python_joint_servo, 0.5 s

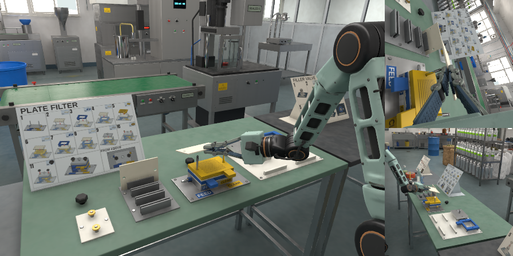R joints 17 23 -8 131 116 64 -54, 587 -8 157, 83 50 -26, 31 -2 95, 3. Torso joints 301. Base. Camera -54 510 577, 76 -52 -39, -56 -83 2
arm.servo_j([0.294, 0.403, -0.144, 2.285, 2.025, 1.119, -0.936])
arm.gripper.move(0.003)
torso.move(0.301)
base.move(0.000, 0.000, 0.000)

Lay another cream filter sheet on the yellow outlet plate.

arm.servo_j([0.400, 0.532, -0.184, 2.274, 2.005, 1.354, -1.115])
arm.gripper.move(0.000)
